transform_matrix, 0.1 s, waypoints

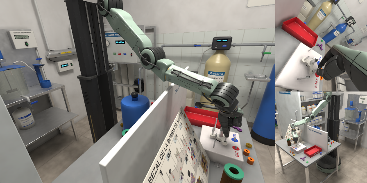R 740 -77 138, 18 -5 -98, 27 96 0, 0, tips 20 44 148, 22 66 150, 8 54 76, -14 52 67. Base. Camera 633 -714 576, -46 80 -38, 88 48 -5
matrix: -0.947 0.265 0.181 0.740 0.260 0.964 -0.050 -0.077 -0.188 0.000 -0.982 0.138; gripper: 0.000; thumb: 0.020 0.044 0.148; index: 0.022 0.066 0.150; middle: 0.008 0.054 0.076; ring: -0.014 0.052 0.067
base: 0.000 0.000 0.000

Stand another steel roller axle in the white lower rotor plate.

matrix: -0.939 0.273 0.207 0.739 0.276 0.961 -0.017 -0.078 -0.204 0.041 -0.978 0.132; thumb: 0.022 0.055 0.144; index: 0.024 0.055 0.145; middle: 0.008 0.052 0.077
